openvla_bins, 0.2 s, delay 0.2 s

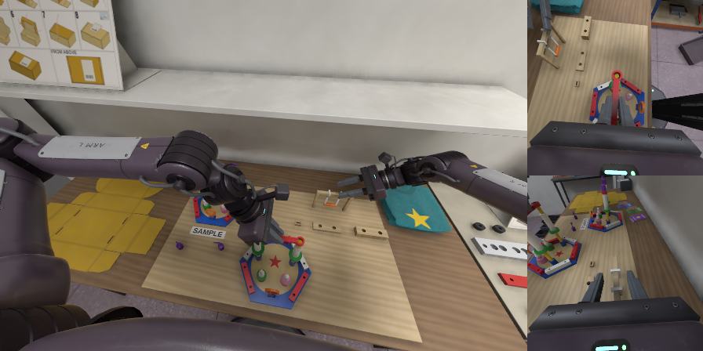R 276 49 620, -83 28 49, 16 -72 68, 42. L 36 151 439, 52 64 56, -15 72 -68, 11. Base. Camera 620, 0 -69 -73

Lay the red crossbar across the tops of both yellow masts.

128 128 128 128 128 128 97 128 130 130 128 128 128 1 128 128 128
